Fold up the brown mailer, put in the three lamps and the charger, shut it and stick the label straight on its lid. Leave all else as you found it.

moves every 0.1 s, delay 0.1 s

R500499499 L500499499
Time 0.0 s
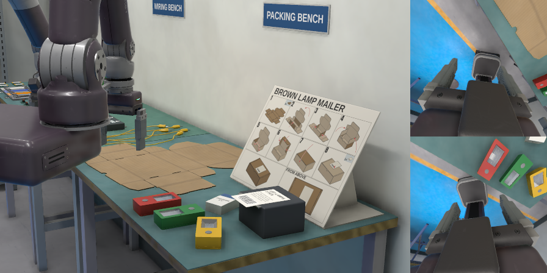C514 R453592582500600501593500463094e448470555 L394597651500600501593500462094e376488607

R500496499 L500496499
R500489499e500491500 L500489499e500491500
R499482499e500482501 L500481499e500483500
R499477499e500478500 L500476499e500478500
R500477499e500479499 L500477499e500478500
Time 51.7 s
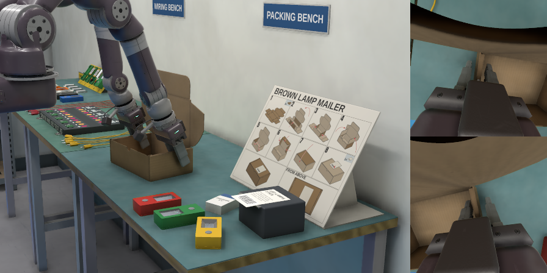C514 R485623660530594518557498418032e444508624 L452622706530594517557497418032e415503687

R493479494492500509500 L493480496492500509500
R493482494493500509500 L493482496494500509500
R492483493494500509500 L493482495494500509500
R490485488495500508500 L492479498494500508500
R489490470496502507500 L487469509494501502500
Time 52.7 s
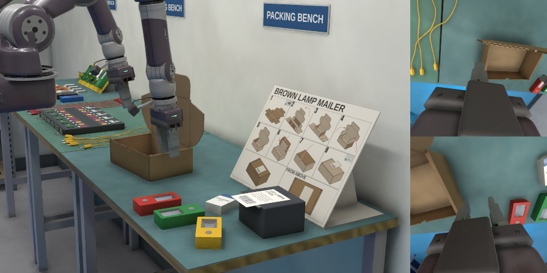C514 R478611630509600503553498415044e459487618 L438589716525597493554480418000e395475696

R490497437497504503500 L485471517495501497500
R490498438497504503516e497498455 L492484508498501499500e493494503
R491499442497503503500 L497493502
R491504442497503504500
R493520455498503504500
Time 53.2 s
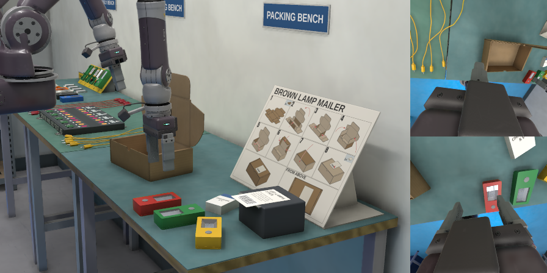C514 R474611599503600499548497412081e461485596 L434581721528595489552475419000e389471698

R496533472498503503500 L499500499
R498524486
R499508496499501500500
hold
hold
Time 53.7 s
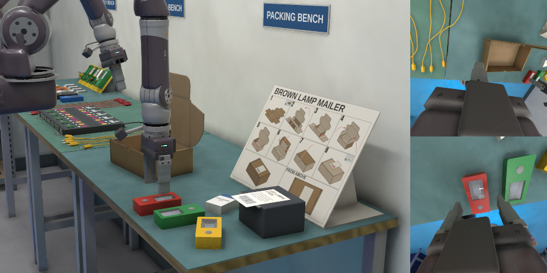C514 R473621591500600497545497411081e463494591 L434581721528595489553475419000e389471698

hold
R500501500
R500511499
R499522499
R499525499
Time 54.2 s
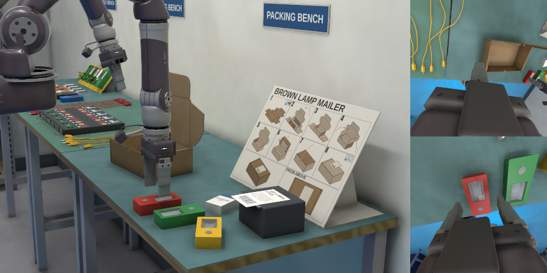C514 R473626591500600497545497411081e463499591 L434581721528595489553475419000e389471698

R499522500500500499480
R499516500
R499509500
R500504500
hold
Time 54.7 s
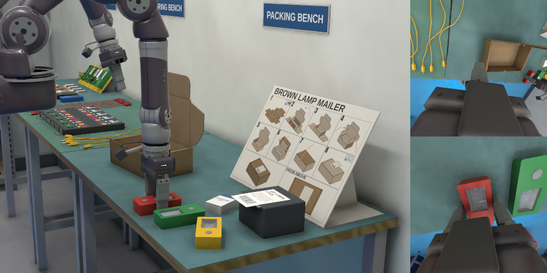C514 R473634591501600497545497411061e462507591 L434581721528595489553475419000e389471698

hold
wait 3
R498498499
hold
hold
hold
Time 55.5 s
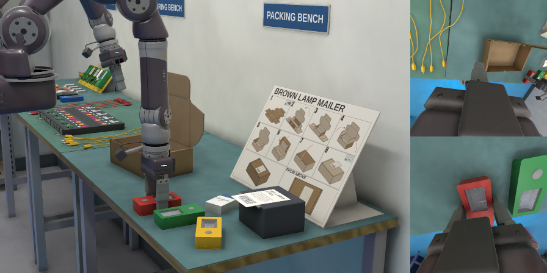C514 R473633591501600497545497411061e462507590 L434581721528595489553475419000e389471698

R499499500500500500497
hold
R499500500500500500497
hold
R499500500500500500497
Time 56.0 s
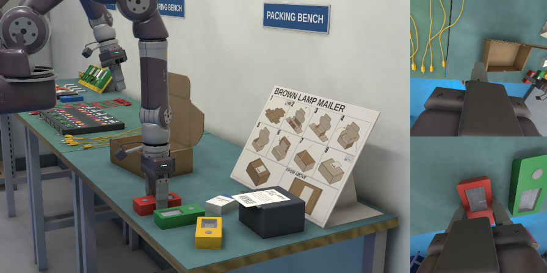C514 R473633591501600497545497411056e462507591 L434581721528595489553475419000e389471698

hold
R499499499
R499494499
R499486500
R499470500
R499455501
R498449506500499500500
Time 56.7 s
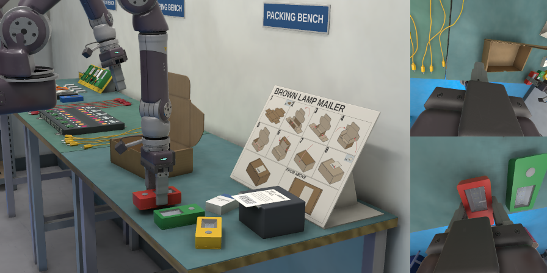C514 R473624591501600497545497411056e462495591 L434581721528595489553475419000e389471698

R495453515500498501500
R492469531500497501500
R489487545
R488497552500498500500
R487500553500497500500
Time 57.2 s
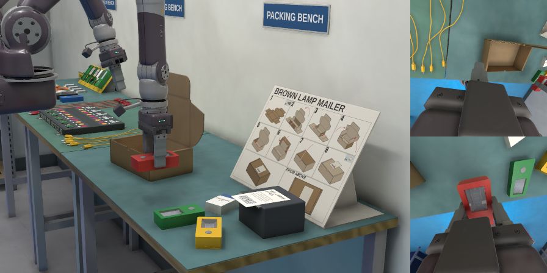C514 R470608606501600497548497412056e459481606 L434581721528595489553475419000e389471698

R487501553501497500500
R487501552501498500500
R487501552501498500500
R486502552501497500500
R486501553502497500500
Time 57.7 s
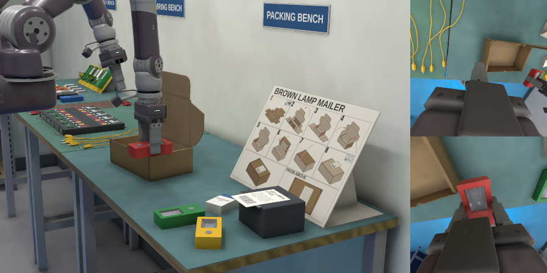C514 R464608635501600496552496415056e450483627 L434581721528595489553475419000e389471698

R487500554502498500500
R487500554502498501500
R488501553502497502500
R488501554
R488500554502498501500
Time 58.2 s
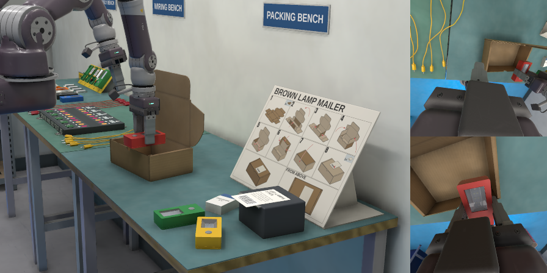C514 R458609663500600498556498417056e440489640 L434581721528595489553475419000e389471698

R488500554502498500500
R489500550502498500500
R493499531
R497499511
hold
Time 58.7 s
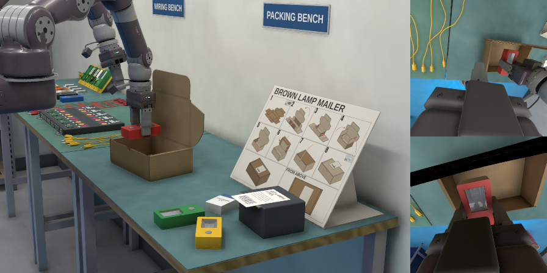C514 R453609686500600500558500418056e434497647 L434581722528595489553475419000e389471698

hold
hold
hold
R507499505500499500500
R512502510500498500500
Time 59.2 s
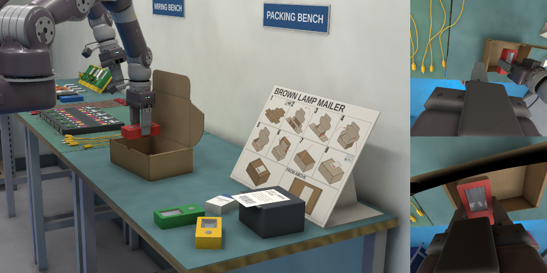C514 R453609686500600500558500419056e435498647 L434581722528595489553475419000e389471698

R509518507
R503536502
R500543499
R499541498
R499531498
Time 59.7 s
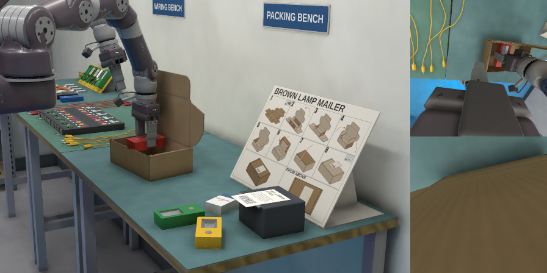C514 R456624689499600499559500419056e437515650 L434581722528595489553475419000e389471698

R499521499
R500512499
R499507498
hold
R499502498500499500512
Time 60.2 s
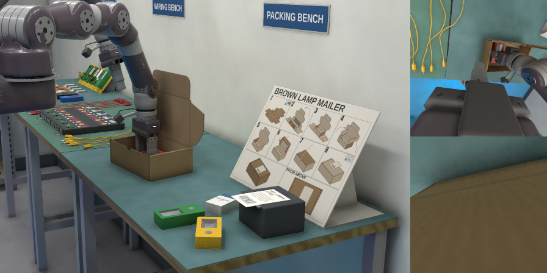C514 R456632689500600500559500420055e437521650 L434581721528595489553475419000e389471698

hold
hold
hold
hold
hold
hold
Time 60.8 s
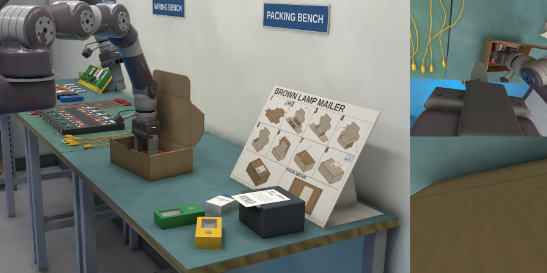C514 R456633689500600500560500420068e437521650 L434581722528595489553475419000e389471698

hold
R500499498
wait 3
R500476499
R500453498
R501442496500499500500 L499499499500500499500
R502447489500497500500 L499499498
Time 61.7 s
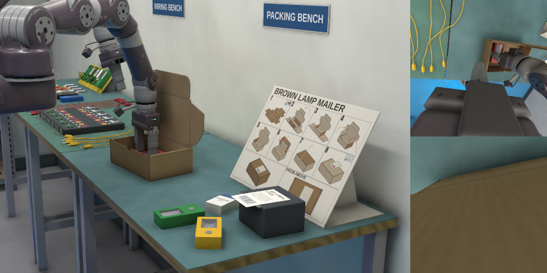C514 R456621689500600500560500420068e437506648 L434581722528595489552475419000e388471698

R508462473500494500500
R515479457500492500500
R518491448499491501500
R518498445499491501500
R518500445499491500500
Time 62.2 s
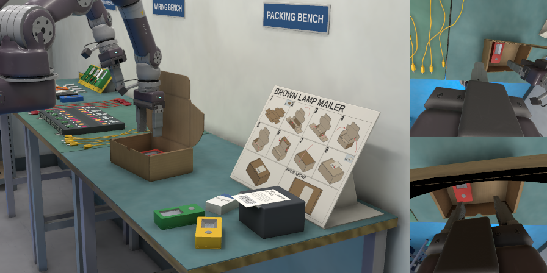C514 R463607670500600501570501428068e443490638 L434581721529595489552474419000e388471698

R518500445500491500500e524488477 Le501502500
R517500446500491500500e525489474
R517501445500491500503e525493471
R518501445501491501500e524495468
R518500446501491501505e524496466
